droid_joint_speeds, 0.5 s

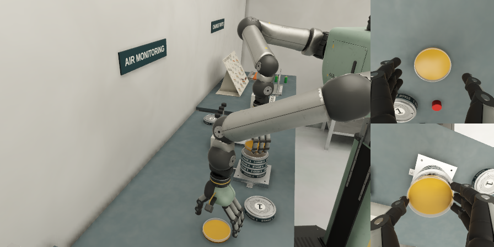R joints 104 11 -110 113 -68 6 101, 410 -4 155, -1 1 -100, 1 100 1, 84, tips 0 -55 145, 23 42 147, 0 47 147, -23 42 147. L joints 94 34 -123 75 -60 11 -80, 606 293 57, 0 0 -100, 84 -54 0, 117, tips 0 69 145, 23 -67 147, 0 -67 147, -23 -67 147. Torso joints 780. Base. Camera 721 896 681, -2 -90 -43, -100 3 -1

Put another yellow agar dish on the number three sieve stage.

[-0.08, -0.04, -0.05, -0.06, 0.03, -0.07, -0.03, 0.45, 0.000, 0.000, 0.000, 0.000, 0.000, 0.000, 0.000, 0.000, 0.000, 0.000, 0.000, 0.000, 0.00, 0.00, 0.00, 0.00, 0.00, 0.00, 0.00, 0.06, 0.000, 0.000, 0.000, 0.000, 0.000, 0.000, 0.000, 0.000, 0.000, 0.000, 0.000, 0.000, 0.000, 0.000, 0.000, 0.000]
